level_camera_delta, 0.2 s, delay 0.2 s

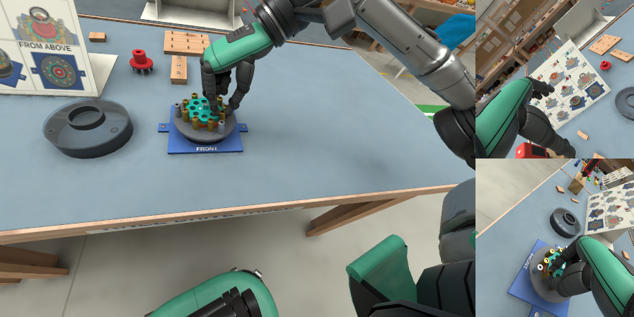R 5 212 263, -2 100 -7, -99 -3 -15, 0, tips 15 35 125, 16 56 126, 7 44 67, -10 42 60, -21 41 54. L -391 -28 147, -2 98 18, 7 18 -98, 96, tips 15 12 123, 21 -106 124, 4 -106 125, -13 -107 122, -28 -104 102. Base. Head -26 35. Camera 1086, 13 80 58, 99 -16 0

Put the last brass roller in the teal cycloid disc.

R500502500500500500503t500497499i500502499m500500499l500500500 L500500500t500500500m500500500 B500500500
